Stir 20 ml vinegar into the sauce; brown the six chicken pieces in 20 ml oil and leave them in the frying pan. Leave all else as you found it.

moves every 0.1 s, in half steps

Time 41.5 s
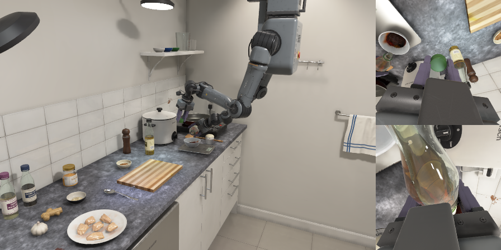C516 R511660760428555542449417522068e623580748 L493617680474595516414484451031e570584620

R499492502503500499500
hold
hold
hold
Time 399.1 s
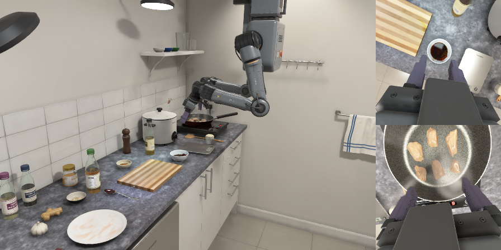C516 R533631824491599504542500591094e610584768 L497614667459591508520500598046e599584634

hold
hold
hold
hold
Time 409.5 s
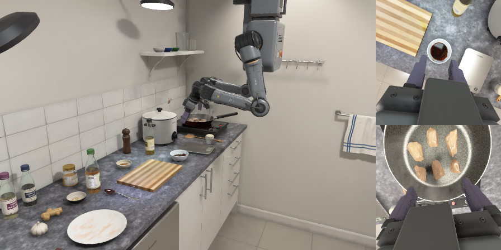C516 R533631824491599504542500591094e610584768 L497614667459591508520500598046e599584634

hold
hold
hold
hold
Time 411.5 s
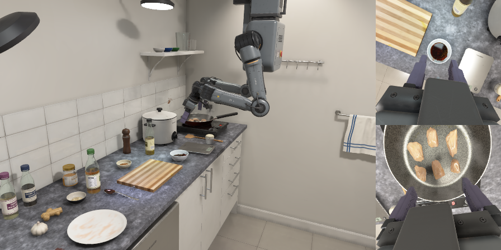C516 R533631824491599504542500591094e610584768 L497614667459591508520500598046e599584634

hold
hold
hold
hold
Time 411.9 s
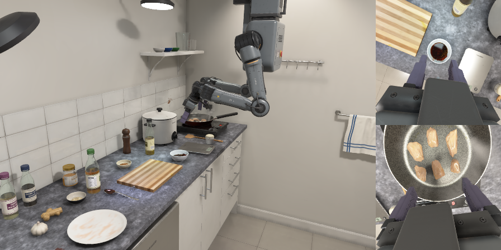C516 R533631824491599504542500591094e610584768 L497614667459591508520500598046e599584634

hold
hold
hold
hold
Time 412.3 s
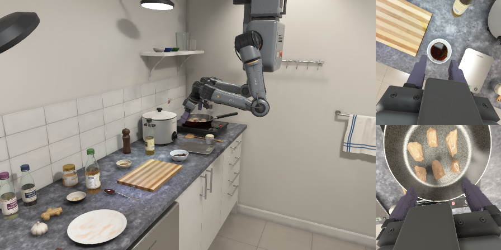C516 R533631824491599504542500591094e610584768 L497614667459591508520500598046e599584634

hold
hold
hold
hold
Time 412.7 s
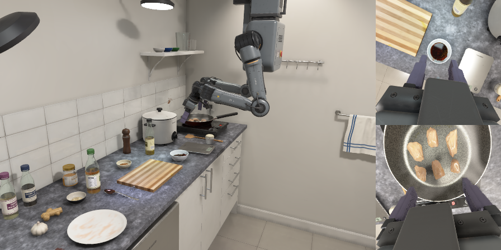C516 R533631824491599504542500591094e610584768 L497614667459591508520500598046e599584634

hold
hold
hold
hold
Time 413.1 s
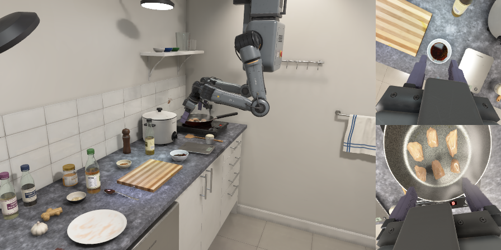C516 R533631824491599504542500591094e610584768 L497614667459591508520500598046e599584634

hold
hold
hold
hold
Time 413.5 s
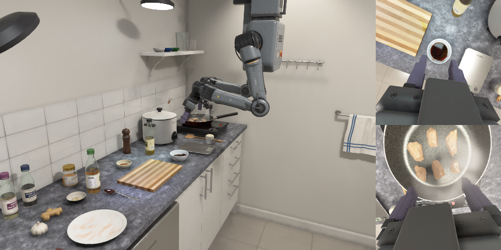C516 R533631824491599504542500591094e610584768 L497614667459591508520500598046e599584634

hold
hold
hold
hold
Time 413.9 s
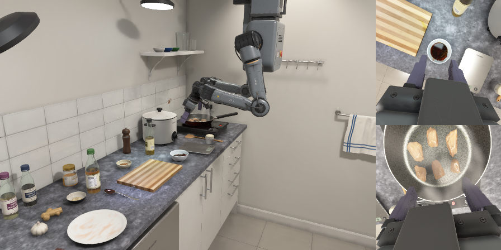C516 R533631824491599504542500591094e610584768 L497614667459591508520500598046e599584634

hold
hold
hold
hold
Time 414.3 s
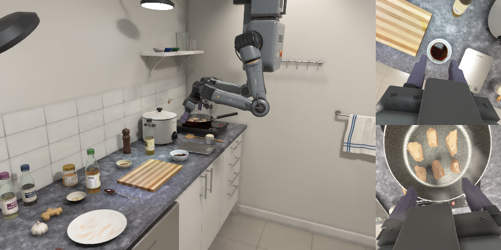C516 R533631824491599504542500591094e610584768 L497614667459591508520500598046e599584634

hold
hold
hold
hold
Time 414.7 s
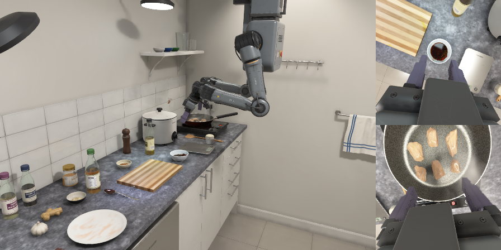C516 R533631824491599504542500591094e610584768 L497614667459591508520500598046e599584634

hold
hold
hold
hold
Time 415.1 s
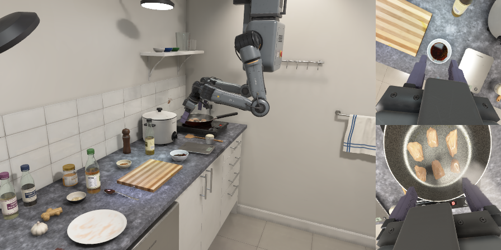C516 R533631824491599504542500591094e610584768 L497614667459591508520500598046e599584634

hold
hold
hold
hold
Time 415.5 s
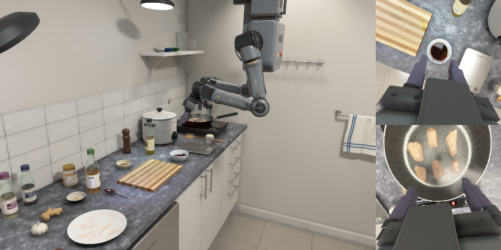C516 R533631824491599504542500591094e610584768 L497614667459591508520500598046e599584634

hold
hold
hold
hold
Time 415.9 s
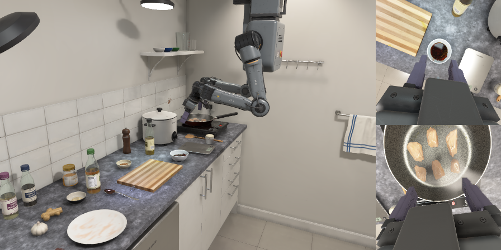C516 R533631824491599504542500591094e610584768 L497614667459591508520500598046e599584634

hold
hold
hold
hold
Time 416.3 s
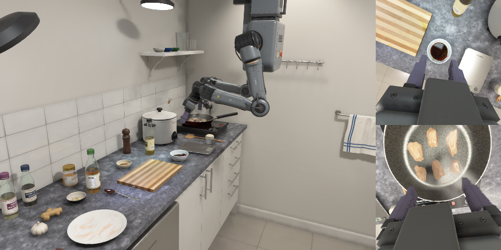C516 R533631824491599504542500591094e610584768 L497614667459591508520500598046e599584634

hold
hold
hold
hold
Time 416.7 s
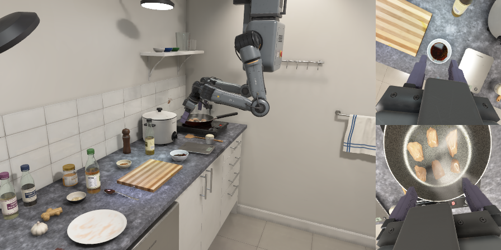C516 R533631824491599504542500591094e610584768 L497614667459591508520500598046e599584634

hold
hold
hold
hold
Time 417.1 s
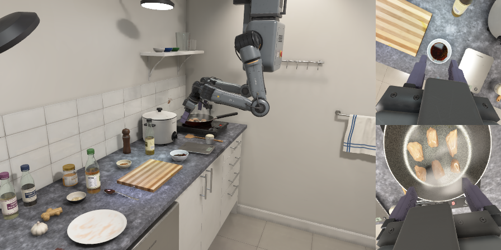C516 R533631824491599504542500591094e610584768 L497614667459591508520500598046e599584634

hold
hold
hold
hold
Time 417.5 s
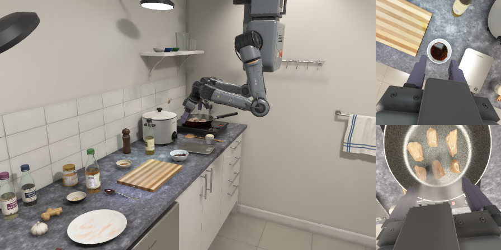C516 R533631824491599504542500591094e610584768 L497614667459591508520500598046e599584634

hold
hold
hold
hold
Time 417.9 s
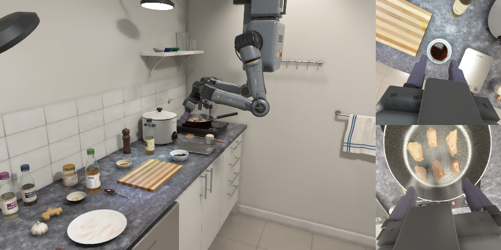C516 R533631824491599504542500591094e610584768 L497614667459591508520500598046e599584634

hold
hold
hold
hold
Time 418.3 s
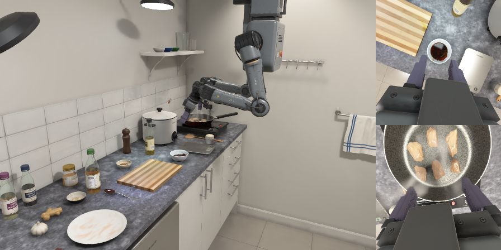C516 R533631824491599504542500591094e610584768 L497614667459591508520500598046e599584634

hold
hold
hold
hold
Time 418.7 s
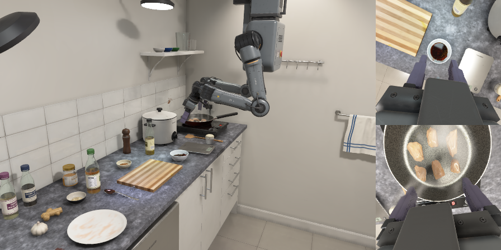C516 R533631824491599504542500591094e610584768 L497614667459591508520500598046e599584634

hold
hold
hold
hold
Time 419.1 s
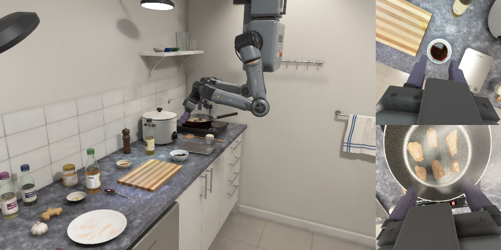C516 R533631824491599504542500591094e610584768 L497614667459591508520500598046e599584634

hold
hold
hold
hold
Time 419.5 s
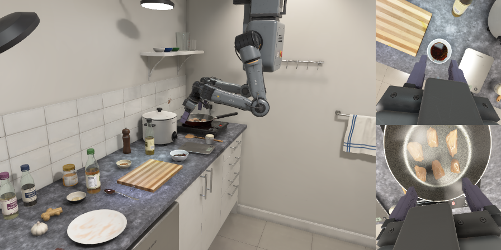C516 R533631824491599504542500591094e610584768 L497614667459591508520500598046e599584634

hold
hold
hold
hold
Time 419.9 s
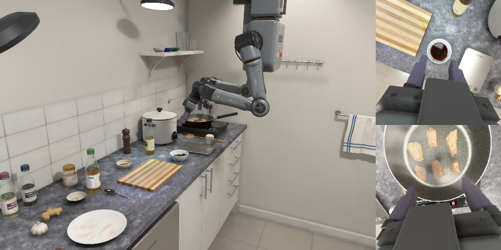C516 R533631824491599504542500591094e610584768 L497614667459591508520500598046e599584634

hold
hold
hold
hold
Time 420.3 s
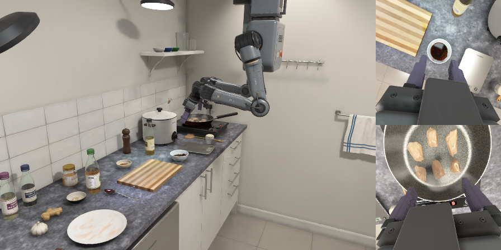C516 R533631824491599504542500591094e610584768 L497614667459591508520500598046e599584634

hold
hold
hold
hold
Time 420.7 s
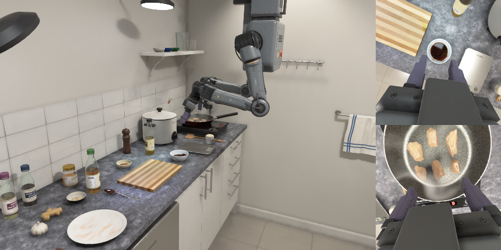C516 R533631824491599504542500591094e610584768 L497614667459591508520500598046e599584634

hold
hold
hold
hold
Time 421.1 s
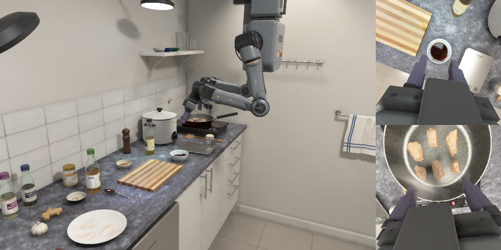C516 R533631824491599504542500591094e610584768 L497614667459591508520500598046e599584634

hold
hold
hold
hold
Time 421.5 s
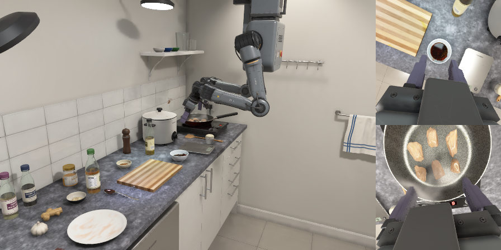C516 R533631824491599504542500591094e610584768 L497614667459591508520500598046e599584634

hold
hold
hold
hold
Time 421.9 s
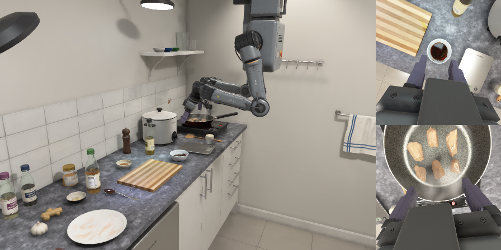C516 R533631824491599504542500591094e610584768 L497614667459591508520500598046e599584634

hold
hold
hold
hold
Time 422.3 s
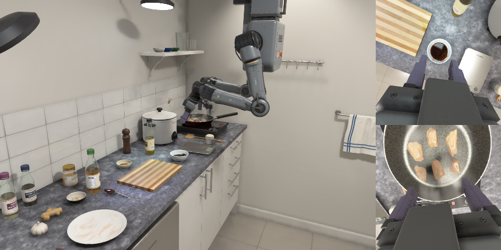C516 R533631824491599504542500591094e610584768 L497614667459591508520500598046e599584634

hold
hold
hold
hold
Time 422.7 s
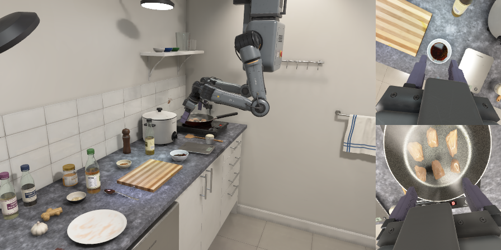C516 R533631824491599504542500591094e610584768 L497614667459591508520500598046e599584634

hold
hold
hold
hold
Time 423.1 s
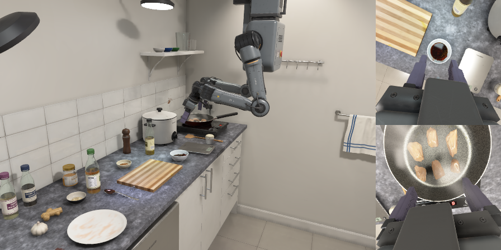C516 R533631824491599504542500591094e610584768 L497614667459591508520500598046e599584634

hold
hold
hold
hold
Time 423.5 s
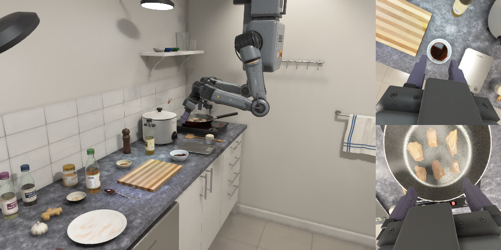C516 R533631824491599504542500591094e610584768 L497614667459591508520500598046e599584634

hold
hold
hold
hold
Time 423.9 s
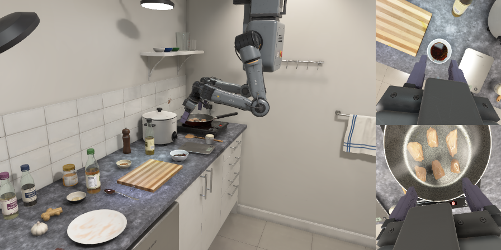C516 R533631824491599504542500591094e610584768 L497614667459591508520500598046e599584634

hold
hold
hold
hold
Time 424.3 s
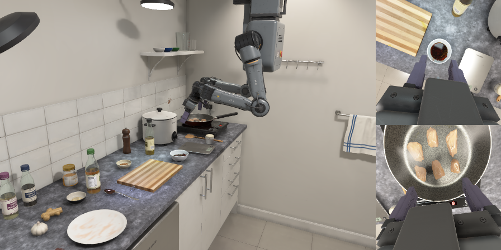C516 R533631824491599504542500591094e610584768 L497614667459591508520500598046e599584634

hold
hold
hold
hold
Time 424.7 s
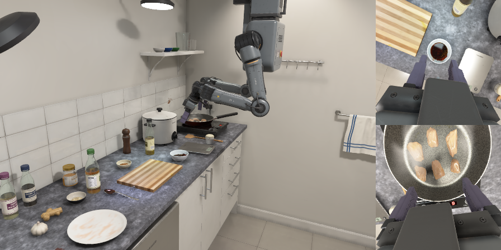C516 R533631824491599504542500591094e610584768 L497614667459591508520500598046e599584634

hold
hold
hold
hold
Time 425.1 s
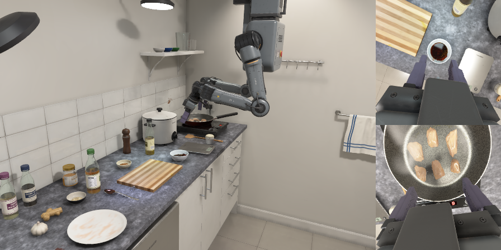C516 R533631824491599504542500591094e610584768 L497614667459591508520500598046e599584634

hold
hold
hold
hold
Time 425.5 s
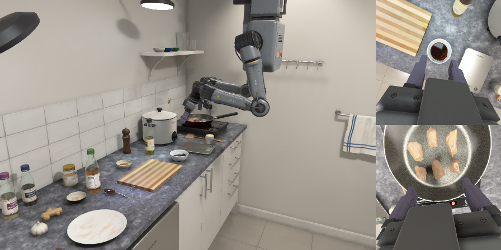C516 R533631824491599504542500591094e610584768 L497614667459591508520500598046e599584634

hold
hold
hold
hold
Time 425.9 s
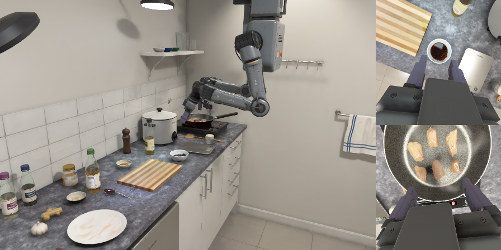C516 R533631824491599504542500591094e610584768 L497614667459591508520500598046e599584634

hold
hold
hold
hold
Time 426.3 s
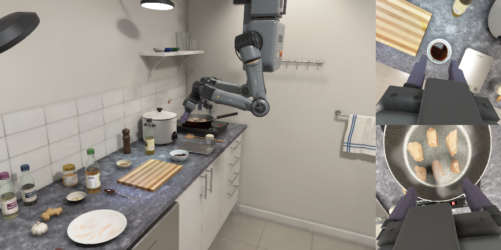C516 R533631824491599504542500591094e610584768 L497614667459591508520500598046e599584634

hold
hold
hold
hold
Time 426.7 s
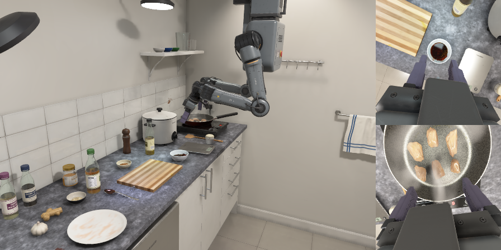C516 R533631824491599504542500591094e610584768 L497614667459591508520500598046e599584634

hold
hold
hold
hold
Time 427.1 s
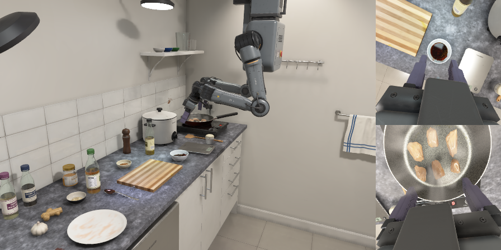C516 R533631824491599504542500591094e610584768 L497614667459591508520500598046e599584634

hold
hold
hold
hold
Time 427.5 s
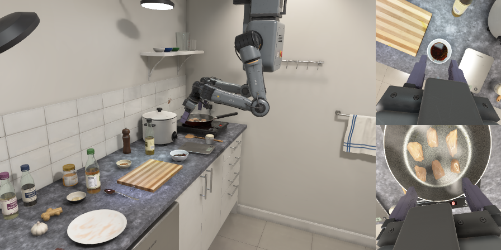C516 R533631824491599504542500591094e610584768 L497614667459591508520500598046e599584634

hold
hold
hold
hold
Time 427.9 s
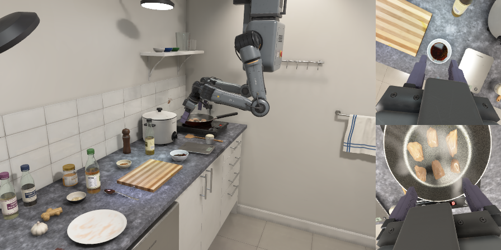C516 R533631824491599504542500591094e610584768 L497614667459591508520500598046e599584634

hold
hold
hold
hold
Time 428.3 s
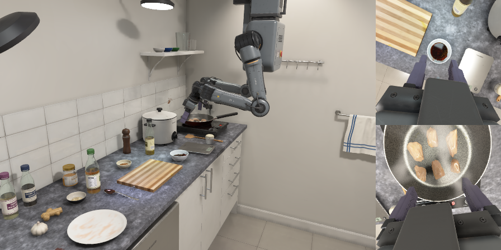C516 R533631824491599504542500591094e610584768 L497614667459591508520500598046e599584634

hold
hold
hold
hold
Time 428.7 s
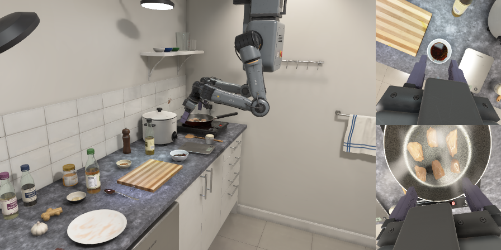C516 R533631824491599504542500591094e610584768 L497614667459591508520500598046e599584634

hold
hold
hold
hold
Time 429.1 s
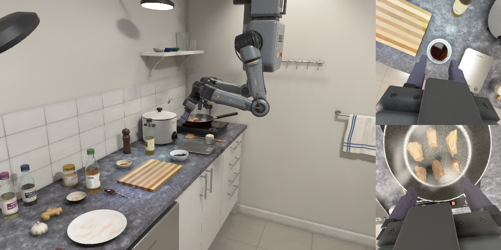C516 R533631824491599504542500591094e610584768 L497614667459591508520500598046e599584634

hold
hold
hold
hold
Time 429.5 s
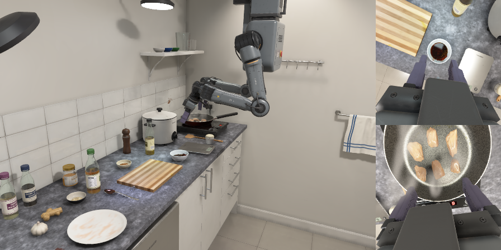C516 R533631824491599504542500591094e610584768 L497614667459591508520500598046e599584634

hold
hold
hold
hold
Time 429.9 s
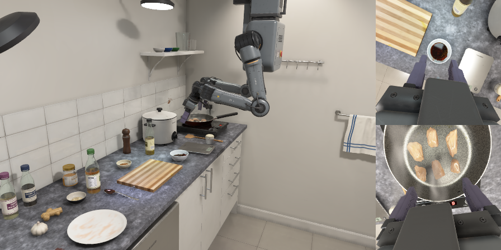C516 R533631824491599504542500591094e610584768 L497614667459591508520500598046e599584634

hold
hold
hold
hold
